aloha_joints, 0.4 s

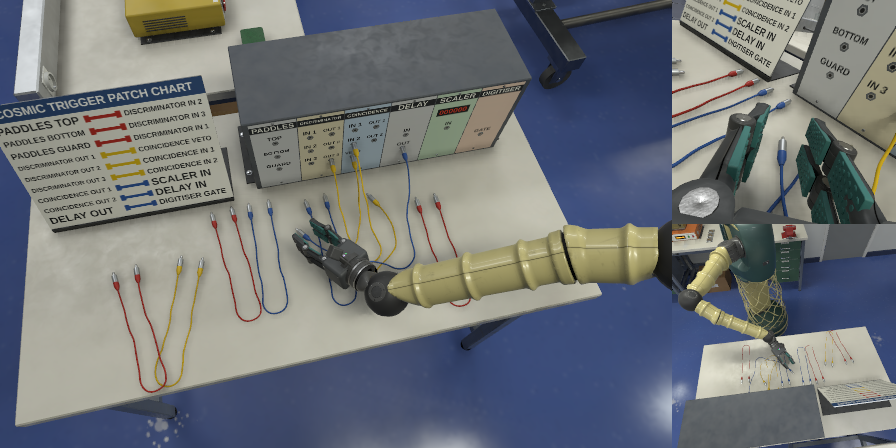R joints 103 49 45 102 -8 43 122, 927 -322 60, 94 5 -34, 5 -100 0, 40. Torso joints 680. Camera 594 -68 989, 31 -31 -90, -67 -74 2
[1.795, 0.860, 0.784, 1.775, -0.133, 0.747, 2.132, 0.36, 0.680]

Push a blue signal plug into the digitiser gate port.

[1.769, 0.863, 0.796, 1.731, -0.190, 0.683, 2.153, 0.21, 0.680]
